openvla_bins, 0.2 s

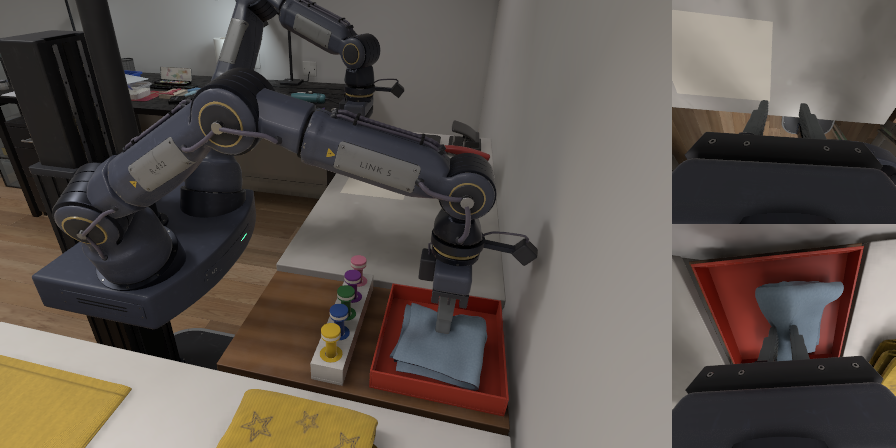R 164 145 668, 0 86 51, -26 49 -83, 16. L 54 -184 1074, 0 86 51, -26 49 -83, 44. Base. Camera 529, -1 -86 -51

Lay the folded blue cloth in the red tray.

131 133 145 128 128 128 20 128 128 128 128 128 128 103 128 128 128
